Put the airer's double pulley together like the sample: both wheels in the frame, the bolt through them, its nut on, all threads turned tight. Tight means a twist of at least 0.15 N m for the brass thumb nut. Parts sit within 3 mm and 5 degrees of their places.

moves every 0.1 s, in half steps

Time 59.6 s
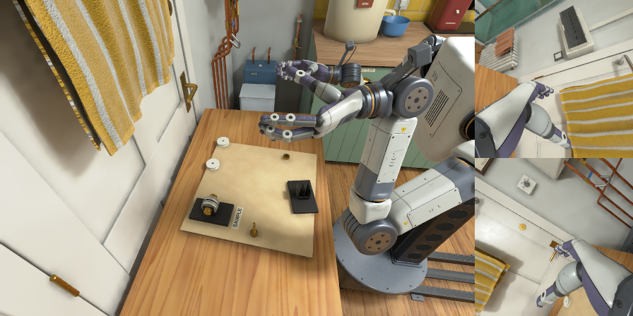C545 R543607460416489447446505584096t515488623i521606624m504606625r487607622l472604602e644667502 L517560347411483541545468583096t515512623i521394624m504394625r487393622l472396602e573640327

hold
B500500505
B500500518
B500500535
B500500551
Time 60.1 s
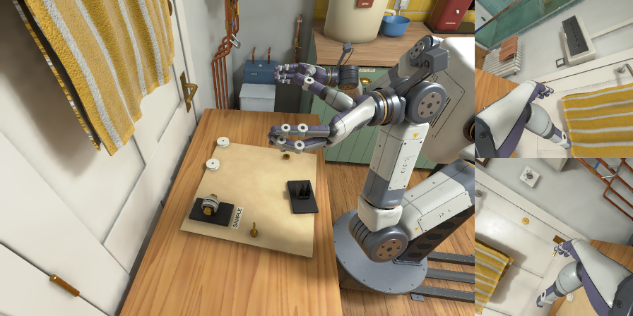C545 R539607451420489441440505580096t515488623i521606624m504606625r487607622l472604602e639667501 L521560337408483535539468586096t515512623i521394624m504394625r487393622l472396602e577640322

B500500562
B500500569
B500500568
B500500563
B500500552
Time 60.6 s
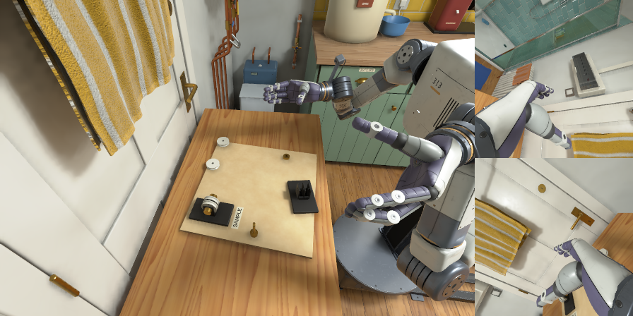C545 R531607419436489424423505564096t515488623i521606624m504606625r487607622l472604602e616667491 L540560304402483512518468593096t515512623i521394624m504394625r487393622l472396602e598640303

B500500538
B500500520
hold
hold
hold
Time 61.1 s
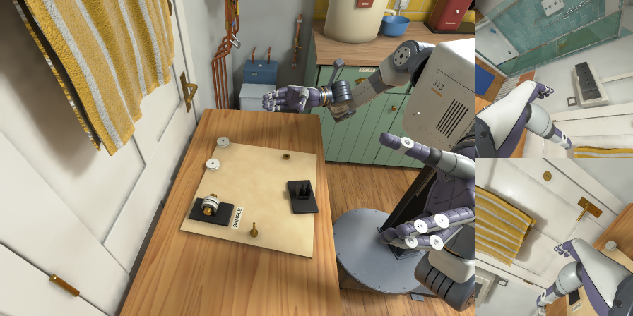C545 R531607412440489421420505560096t515488623i521606624m504606625r487607622l472604602e610667487 L545560298402483507513468594096t515512623i521394624m504394625r487393622l472396602e605640298

hold
hold
hold
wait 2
Ri499500500m500491500r500498500
Ri497500500m500470494r500475500l501490505
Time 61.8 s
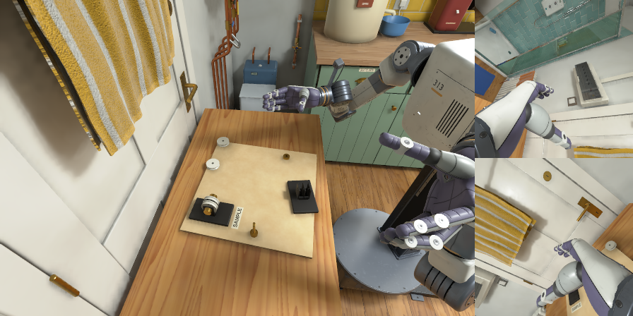C545 R531607412440489421420505560096t515488623i520606624m504600625r487604622l472604602e610667487 L545560297402483507513468594096t515512623i521394624m504394625r487393622l472396602e605640298

Ri495500500m501448474r501445484l504460505
Ri495500500m502450454r502442458l507438483
Rm502472458r502464448l506450456
Rm501491476r501489463l503478457
Rr501499485l500498475
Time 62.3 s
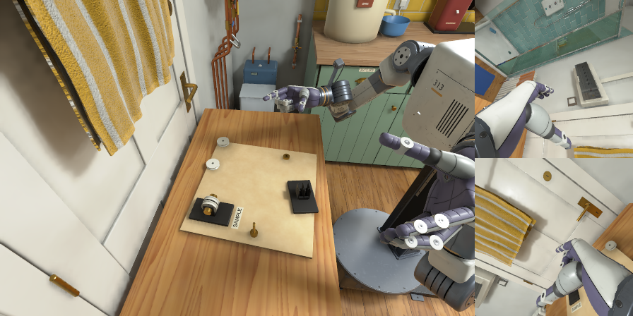C545 R531607412440489421420505560072t515488623i515605624m506544575r490540568l479538565e610667487 L545560297402483507513468594096t515512623i521394624m504394625r487393622l472396602e605640298

Rr501500496l500500494
Rl501500498
Rr500500499l501500498
Li499500500m500508500r500502501
Li497500500m500530494r500525500l501510505
Li495500500m501553474r501555484l504540505
Li495500500m502550454r502558458l507562483
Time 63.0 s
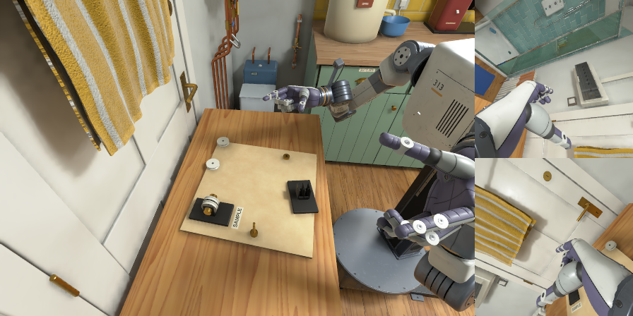C545 R531607412440489421420505560072t515488623i515605624m506543575r490540566l479539560e610667487 L545560297402483507513468594086t515512623i518395624m504428617r488424620l473412609e605640298

Lm502528458r502536446l506550456
Lr501512463l503523457
Lr501501486l500502478
Lm500501498r500500497l500500494
Ll501500498
Lr500500499l501500498
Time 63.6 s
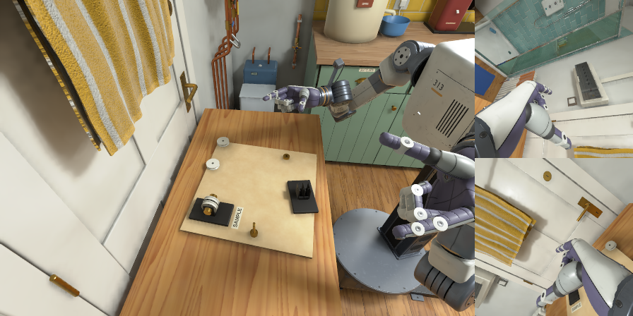C545 R531607412440489421420505560072t515488623i515605624m506543575r490540566l479539560e610667487 L545560297402483507513468594072t515512623i515395624m506457575r490460567l479462563e605640298

Ll501500498
R499502498
R498506494503498498500 Ll500500499
R496512488508496497500e496500498
R494516482511494494500e494500495 Ll500499499
R494524475512490493500e491500492
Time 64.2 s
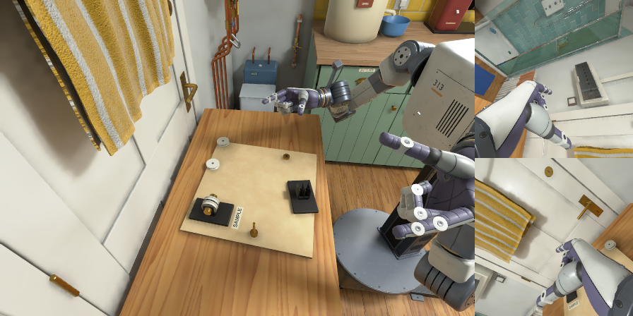C545 R530609410442493419419505558072t515488623i515605624m506543575r490540566l479539560e609667486 L545560297402483507513468594072t515512623i515395624m506457574r490460566l479462561e605640298

R493528468517486492500e490498493
R493534460521484492500e487498490 Ll500500499
R494538455523482490500e484496489
R497544450524478489500e482498489
R501548444527472490500e480496487
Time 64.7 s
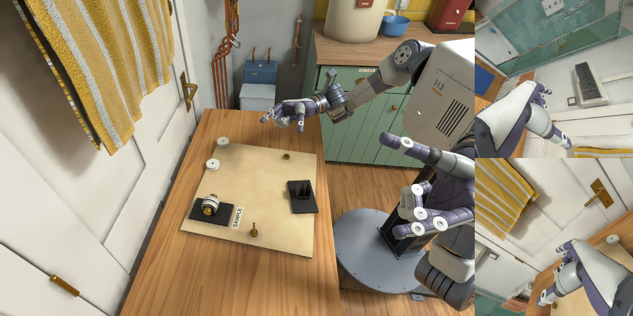C545 R529618400453510413412502548072t515488623i515605624m506543575r490540566l479539560e606667484 L545560297402483507513468594072t515512623i515395624m506457574r490460566l479461560e605640298

R506548441528468491500e479496486
R510548437530464493500e475494484
R518550434531460494500e474494482
R525548434530454497500e471492482
R531546434530450500500e470490480
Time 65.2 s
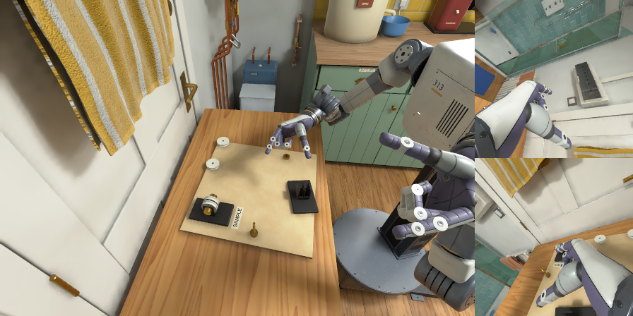C545 R532631384482536408402500519072t515488623i515605624m506543575r490540566l479539560e600665479 L545560297402483507513468594072t515512623i515395624m506457574r490460566l479461559e605640298

R536540435527446502500e469488478
R542534436524442505500e469486476
R549528438519438506500e469486476
R554520445514436509500e466484475
R557512450507434512500e466482475
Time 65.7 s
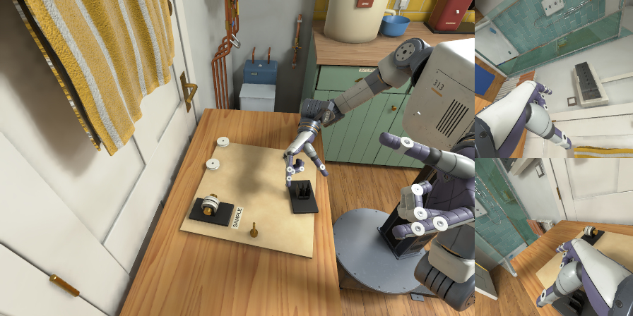C545 R546641367528555422407497464072t515488623i515605624m506543575r490540566l479539560e592662473 L545560297402483507513468594072t515512623i515395624m506457574r490460566l479461559e605640298

R556502455500434517500e466480475
R554492459494434519500
R552484466490434520500
R544482475486436525500e464472475
R535484486485440534500e462468479
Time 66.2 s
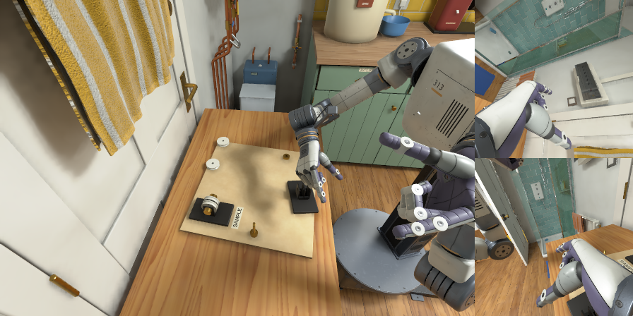C545 R560640358557560445443480420072t515488623i515605624m506543575r490540566l479539560e583657466 L545560297402483507513468594072t515512623i515395624m506457574r490460566l479461559e605640298

R523488498487444542500e462464486
R513494508490446550500e463462488
R505500516492448559500e463458490
R497506522493448560500e465456496
R492506526491448562500e466454498
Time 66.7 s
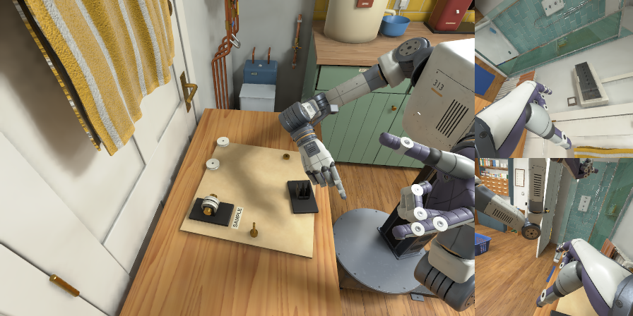C545 R563640361547581465499461408072t515488623i515605624m506543575r490540566l479539560e574647464 L545560297402483507513468594072t515512623i515395624m506457574r490460566l479461559e605640298

R488502527490446557500e468454497
R483498528489446556500e470456497
R483494528488448551500e473456498
R483492528486448548500e476456501
R482490526485450544500e477458500
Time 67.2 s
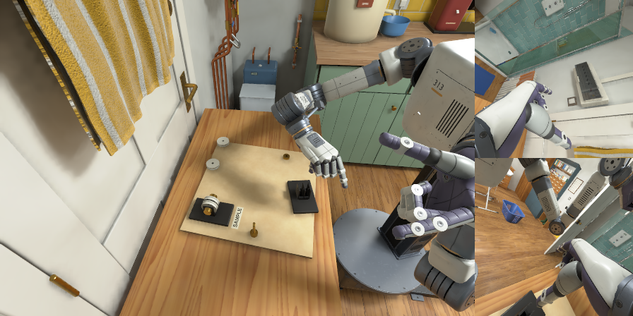C545 R559640367521594472552465422072t515488623i515605624m506543575r490540566l479539560e566636463 L545560297402483507513468594072t515512623i515395624m506457574r490460566l479461559e605640298

R481488524484450539500e479458498
R481486522486452535500e482458499
R483484520487454532500e483460498
R483482520484456529500e484464499
R486482518485458526500e487468500
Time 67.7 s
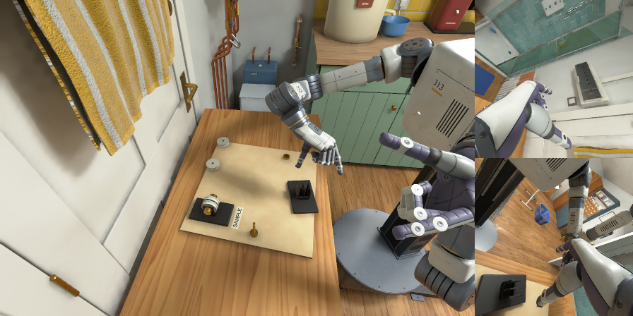C545 R554636373504594465588480456072t515488623i515605624m506543575r490540566l479539560e562626464 L545560297402483507513468594072t515512623i515395624m506457574r490460566l479461559e605640298

R488482517487462522500e488468501
R488484514489466518500e490470500
R490484513489470516500e492474499
R491486512490474513500e494480499
R493488510491476512500e494480499
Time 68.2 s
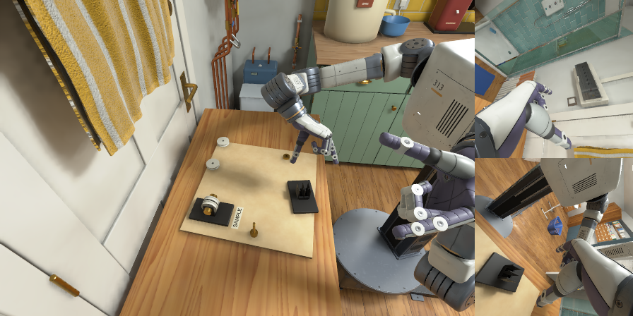C545 R550631377500589454599494488072t515488623i515605624m506543575r490540566l479539560e560619464 L545560297402483507513468594072t515512623i515395624m506457574r490460566l479461559e605640298

R494490509494480509500e496482501
R496490505495486506500e497486502
R498494504495490504500
R497496502497494502500
R498498501
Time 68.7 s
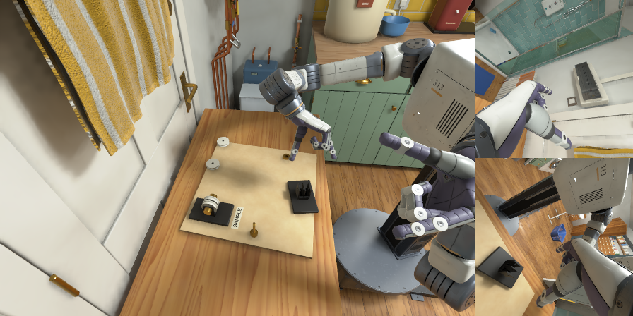C545 R549629378501587450600500501072t515488623i515605624m506543575r490540566l479539560e559616464 L545560297402483507513468594072t515512623i515395624m506457574r490460566l479461559e605640298

hold
hold
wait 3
R500502500t500501501i500498501
R500516500t500512502i500483502
R500534500t500512501
